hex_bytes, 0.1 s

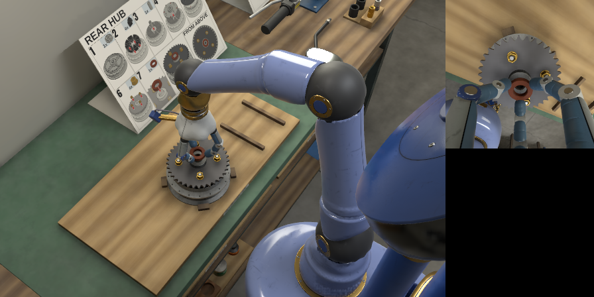R -56 1024 750, 0 100 0, 61 0 79, 32, tips 0 -23 146, 21 12 146, -21 13 146. Camera 1157, 0 80 60, 100 0 0

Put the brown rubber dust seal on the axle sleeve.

809808829800800800E11800800800800800800800800800
